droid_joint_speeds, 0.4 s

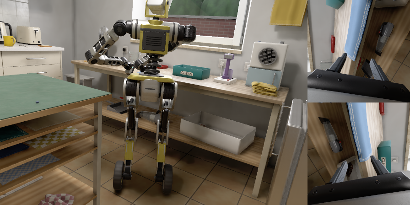R joints 73 -14 -127 87 40 -110 58, 397 3 796, 73 -46 -50, 42 -26 87, 69. L joints 14 45 -46 109 -164 28 119, 479 135 795, 73 -46 -50, -43 27 -86, 70. Torso joints 397. Base. Camera -1522 -3 1121, 96 -2 -28, 1 -100 8

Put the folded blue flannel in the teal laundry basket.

[0.04, 0.08, -0.02, -0.03, -0.04, 0.11, -0.05, 0.37, 0.08, -0.18, 0.04, -0.15, 0.14, 0.05, -0.22, 0.37, 0.003, 0.000, 0.000, 0.000]
